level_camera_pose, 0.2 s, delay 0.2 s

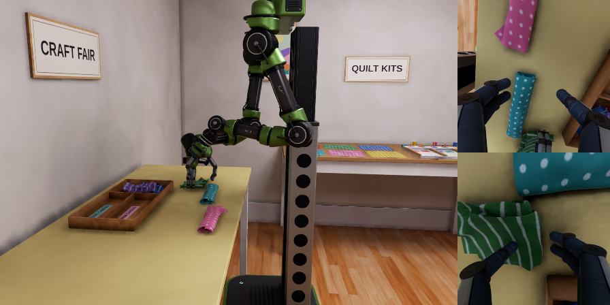R -181 498 1843, -3 100 8, -6 8 -99, 51, tips 0 -35 145, 12 33 146, -12 34 146. L -114 399 1583, 0 100 0, -100 0 -7, 73, tips 0 46 146, 12 -44 146, -12 -44 146. Base. Camera 1326, 0 18 98, 100 -1 0
R455624711497600508494508401051t500500500i500500500m500500500 L471600646500600500400500493073t500500500i500500500m500500500 B500500500

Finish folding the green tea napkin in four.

R455627711497600508494508401052
